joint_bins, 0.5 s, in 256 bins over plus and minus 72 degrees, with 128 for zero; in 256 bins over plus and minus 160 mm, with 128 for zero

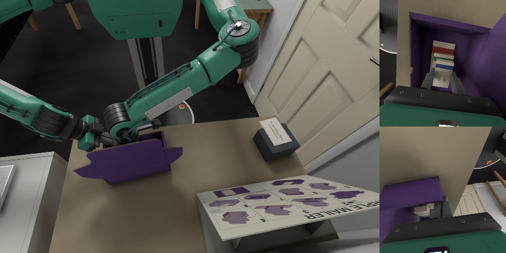R joints 83 55 -111 110 106 -39 -52, 503 -168 54, -2 58 -81, -100 -4 0, 3. L joints 87 2 -109 78 91 -71 -12, 574 -93 57, -1 0 -100, 100 3 -1, 39. Torso joints 653. Base. Camera 887 5 670, -53 16 -83, 22 98 4

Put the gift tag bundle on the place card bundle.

128 128 128 128 128 128 128 1 127 128 128 127 127 128 128 121 128 128 128 128
